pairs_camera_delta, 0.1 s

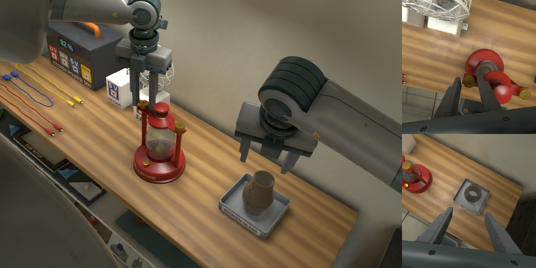R 127 53 711, 2 43 90, 95 28 -16, 72. L -154 -85 962, -11 74 67, 96 26 -14, 35. Camera 793, 11 -74 -67

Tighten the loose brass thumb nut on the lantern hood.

R: position x=+0 y=+0 z=+0 | L: position x=+0 y=+0 z=+0 rotation rx=+3.4 ry=-24.1 rz=-21.9
